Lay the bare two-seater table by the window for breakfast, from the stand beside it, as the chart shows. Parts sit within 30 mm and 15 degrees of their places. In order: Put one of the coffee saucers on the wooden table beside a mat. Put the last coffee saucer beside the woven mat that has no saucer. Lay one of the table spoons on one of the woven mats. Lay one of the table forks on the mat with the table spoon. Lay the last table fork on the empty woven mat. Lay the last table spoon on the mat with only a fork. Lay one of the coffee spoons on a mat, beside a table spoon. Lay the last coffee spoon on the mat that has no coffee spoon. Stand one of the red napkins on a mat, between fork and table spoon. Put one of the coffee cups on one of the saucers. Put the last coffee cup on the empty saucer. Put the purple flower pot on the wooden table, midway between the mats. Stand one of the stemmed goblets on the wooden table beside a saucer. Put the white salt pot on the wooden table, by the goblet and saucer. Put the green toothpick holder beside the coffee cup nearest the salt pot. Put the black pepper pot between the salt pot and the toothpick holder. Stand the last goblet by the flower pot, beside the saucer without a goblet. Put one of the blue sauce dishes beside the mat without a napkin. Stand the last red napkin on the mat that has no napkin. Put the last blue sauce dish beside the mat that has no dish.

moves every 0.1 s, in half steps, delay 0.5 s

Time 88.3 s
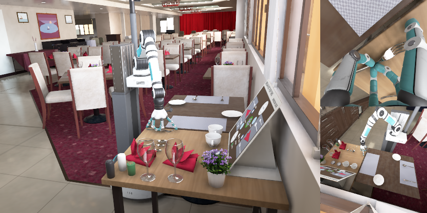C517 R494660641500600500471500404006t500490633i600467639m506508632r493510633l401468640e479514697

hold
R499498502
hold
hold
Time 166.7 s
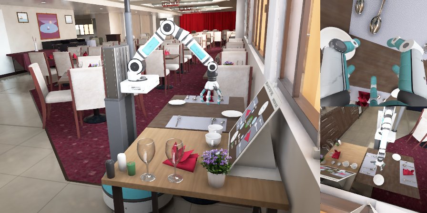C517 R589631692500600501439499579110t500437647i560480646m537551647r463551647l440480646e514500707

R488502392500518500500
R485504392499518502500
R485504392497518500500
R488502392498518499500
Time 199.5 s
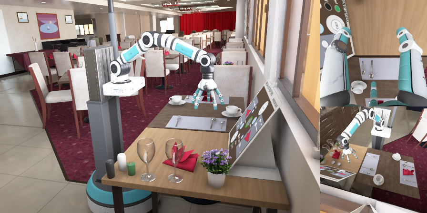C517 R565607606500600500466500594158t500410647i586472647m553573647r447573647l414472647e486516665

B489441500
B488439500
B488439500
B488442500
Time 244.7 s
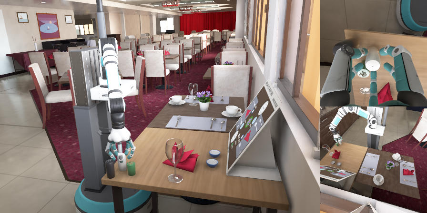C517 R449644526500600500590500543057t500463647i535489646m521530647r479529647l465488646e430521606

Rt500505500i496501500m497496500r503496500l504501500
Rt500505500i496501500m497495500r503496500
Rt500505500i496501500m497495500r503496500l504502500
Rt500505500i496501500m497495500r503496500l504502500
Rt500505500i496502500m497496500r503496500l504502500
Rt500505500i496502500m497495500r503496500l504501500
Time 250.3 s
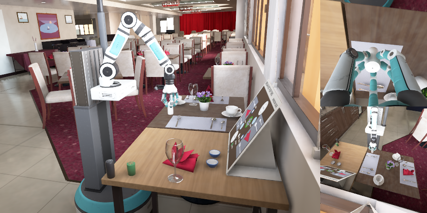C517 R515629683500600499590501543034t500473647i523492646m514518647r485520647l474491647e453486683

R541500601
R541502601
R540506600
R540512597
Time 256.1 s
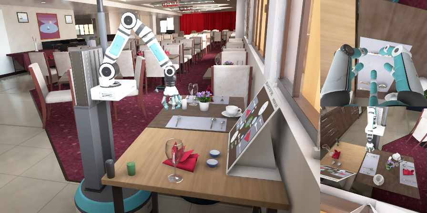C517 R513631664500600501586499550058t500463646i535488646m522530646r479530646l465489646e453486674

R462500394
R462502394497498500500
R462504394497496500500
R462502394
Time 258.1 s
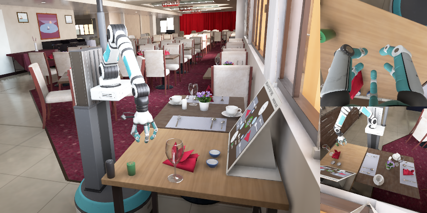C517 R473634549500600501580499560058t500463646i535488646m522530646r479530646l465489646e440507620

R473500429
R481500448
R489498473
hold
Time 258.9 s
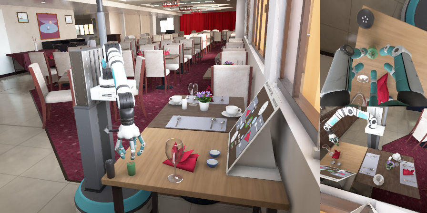C517 R461636515500600500579500562058t500463646i535488646m522530646r479530646l465489646e435529603

hold
hold
R501498506
hold
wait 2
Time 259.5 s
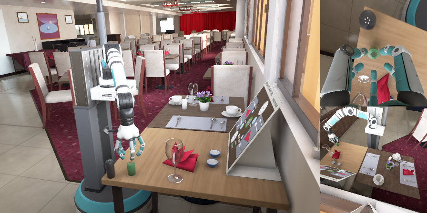C517 R461636515500600500579500562058t500463646i535488646m522530646r479530646l465489646e435529603

R499518502
R500540503
R500556503500502500500
R502556501
R500548503500500500500
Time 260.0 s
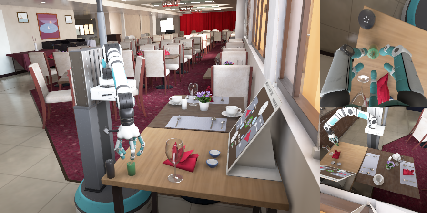C517 R461636515500600500579500562058t500463646i535488646m522530646r479530646l465489646e435529604

R499534502
R497516503
R497502503
hold
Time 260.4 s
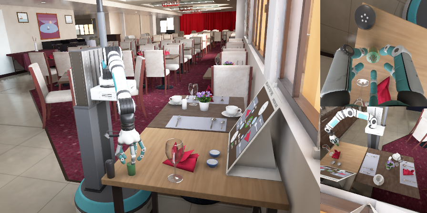C517 R461643515500600500579500561058t500463646i535488646m522530646r479530646l465489646e435533602

hold
hold
Rt500503500i497501500m499498500r501498500l503501500
Rt500505500i496502500m498496500r502496500l504501500
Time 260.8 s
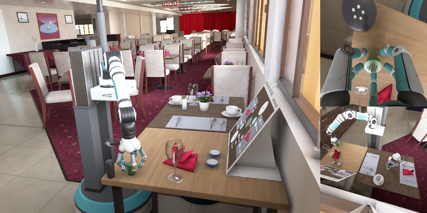C517 R461652515500600500579500561058t500463646i535488646m522530646r479530646l465489646e436539600

Ri496502500l504501500
Rt500505500i496502500m497496500r502497500l504501500
Rt500505500i496501500m497497500r503497500l504501500
Rt500505500i495501500m497497500r503497500l504501500
Rt500505500i495501500m497496500r503497500l504501500
Rt500505500i495501500r502496500l504502500
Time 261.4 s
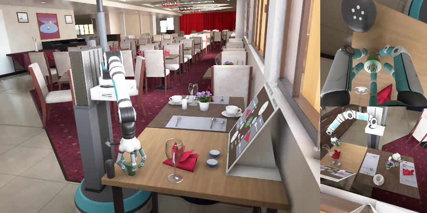C517 R461651515500600500579500561053t500466646i533490646m521528646r480528646l468490646e436538600

Rt500505500i495502500m498496500r502496500l504502500
Rt500500499i495502500m497496500r501499500l505502500
Rt500502499i499501499m499499499r501499499l502500499
Rt500506498i493502497m496494497r504494497l507502497
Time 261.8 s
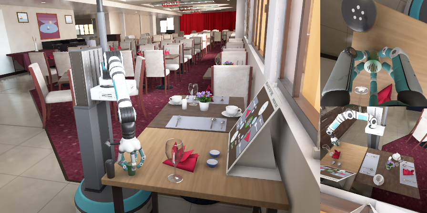C517 R461651515500600500579500561044t500471647i529491647m518525646r482525646l472491646e436538600

Rt500510496i488504494m493490494r508489494l512504494
Rt500512495i485505492m491487493r509486493l515505492
hold
hold
R499480504t500510495m491488493
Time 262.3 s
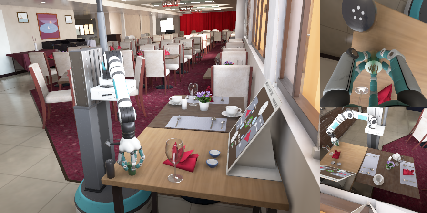C517 R461651515500600500579500561037t500475647i524492647m516522646r484522646l475492647e436538600

R501462511i487504493
R506456533
R512464561
R516470585
R520476602
R521484610
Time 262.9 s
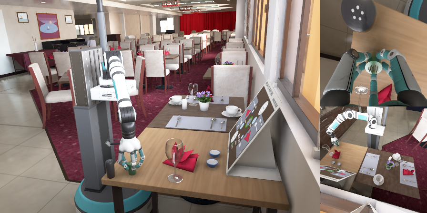C517 R461649515500600500579500561035t500476646i523493646m515521646r484522646l476492646e436535601

R521488613
R521492610
R521494610
R521496610
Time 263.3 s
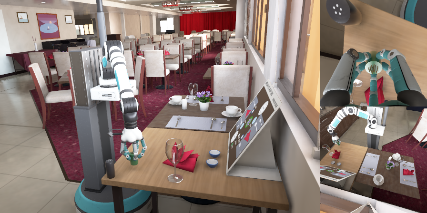C517 R465642530500600500579500561035t500476646i523493646m515521646r484522646l476492646e437518610

R521496610
R520496612
R520496612
R521496610
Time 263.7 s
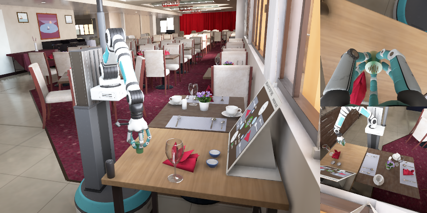C517 R469641551500600499579500561035t500476646i523493646m515521646r484522646l476492646e439508619

R521498610
R521498610
R521498610
R521498610
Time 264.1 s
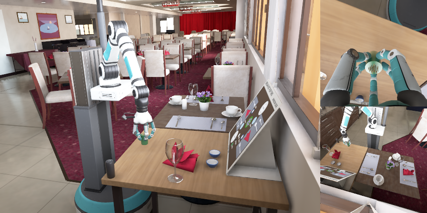C517 R474640574500600500579500561035t500476646i523493646m515521646r484522646l476492646e442498630

R521498610
R520498609
R521498607
R522498609
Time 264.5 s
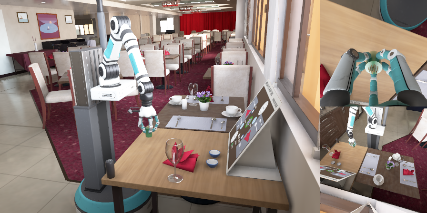C517 R480640601500600499579500561035t500476646i523493646m515521646r484522646l476492646e445491645

R522498609
R522498609i487504494m490488493r509487493l514506493
R522498609
R520498609
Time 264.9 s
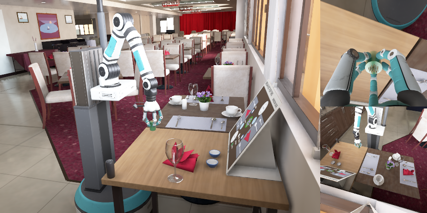C517 R484640622500600499579500561035t500476646i523493646m515521646r484522646l476492646e446488653

R521498607
R522498609
R522498609
R522500609
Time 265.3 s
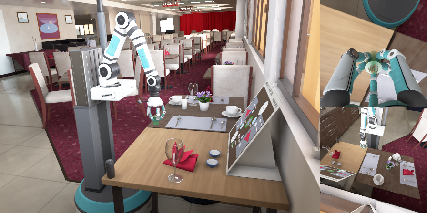C517 R490640649500600499579501561035t500476646i523493646m515521646r484522646l476492646e449485668

R522500609
R522498609
R522496609
R525498608
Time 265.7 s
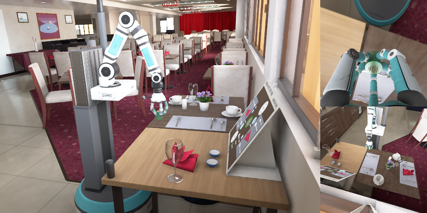C517 R494640673500600499579501561035t500476646i523492646m515521646r484522646l476492646e452485679

R525500608
R524498610
R522498609
R522500609
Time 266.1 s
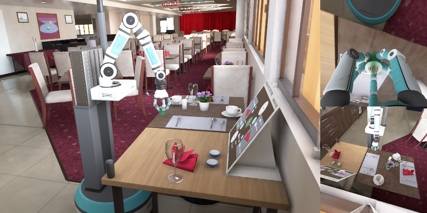C517 R499640694500600499579501561035t500476646i523492646m515521646r484522646l476492646e453486688

R524504610
R524506607
R522508606
R520510599
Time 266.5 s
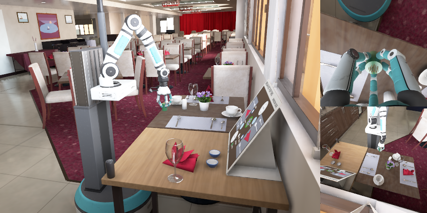C517 R504640721500600499579500561035t500476646i523492646m515521646r484522646l476492646e456490702

R518516589
R512524567
R509530546
R504530524
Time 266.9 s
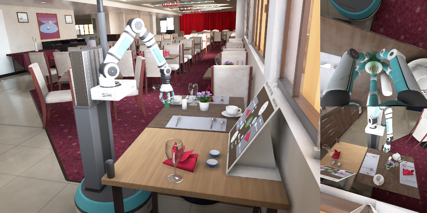C517 R509642744500600499579500561035t500476646i523492646m515521646r484522646l476492646e460497714

R501526506
R498516499
hold
hold
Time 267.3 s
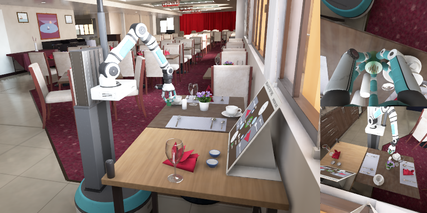C517 R513646761500600499579500561035t500476646i523492646m515521646r484522646l476492646e462503721

hold
hold
hold
R497498495
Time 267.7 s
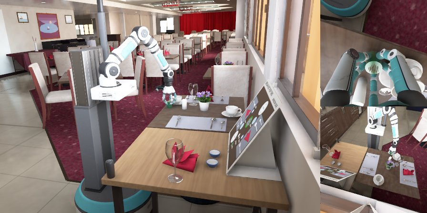C517 R514652764500600500579500561035t500476646i523492646m515521646r484522646l476492646e465508725

hold
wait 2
Rt500505498i494502497m495494497r505493497l507503497
Rt500501500i499500500m500499500r500499500l501500500
Rt500499500i501500500m500501500r500501500l499500500
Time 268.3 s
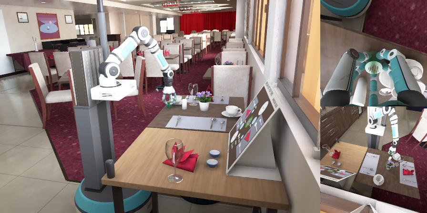C517 R513652763500600500579500561035t500476646i523492646m515521646r484522646l476492646e465508724

Rm500501500r500501500
Rt500499499i501500499m500501499r500501499l499500499
Rr499501500
Rt500495500i505498500m503504500r497504500l495499500
Rt500491500i508497500m505507500r495506500l493498500
Ri507498501m504506501r496505500
Rm502503500r498502500
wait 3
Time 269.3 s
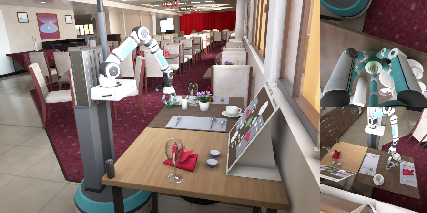C517 R513652763500600500579500561042t500473646i526492646m517524646r483525646l473492646e465508724

Rr500499500
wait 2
R498476496t500498500i503499500m501501500r499502500l498499500
R499454492r499502500
R506440471
R513440446
R519448420
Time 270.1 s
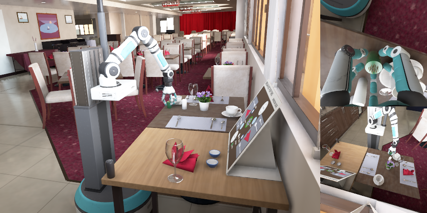C517 R513652763500600500579500561054t500465646i532490647m520529646r479528646l467490646e465508724

R521462401499502502500
R520474393
R518480393500502500500
R515486391500502500500
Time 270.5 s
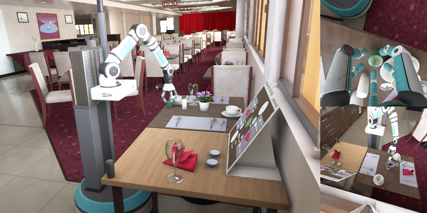C517 R514644761500600500579499561057t500463646i535489647m521529646r478530646l465489646e462502720

R513490389498504499500
R510492390
R507494390497502500500
R504496387497502500500
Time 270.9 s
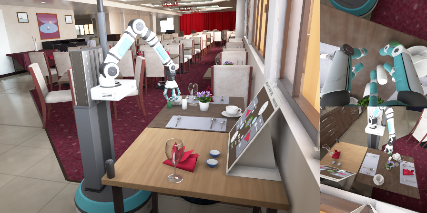C517 R519635741500600500580500561058t500463646i535489647m521530646r478530646l465489646e460495708

R501496388498504499500
R499496388
R497496389500502500500
R493496388499502502500
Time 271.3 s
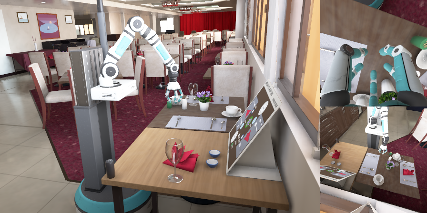C517 R522633717500600501581499559058t500463646i535489647m521530646r478530646l465489646e460492697

R490496389497504500500
R487496389
R485496389
R485496389500502500500
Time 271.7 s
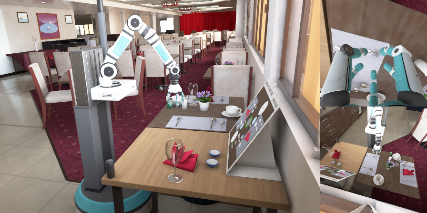C517 R523632693500600501582499557058t500463646i535489647m521530646r478530646l465489646e460490686

R482496390500504500500
R478496391497504500500
R475496392
R472498392497502500500
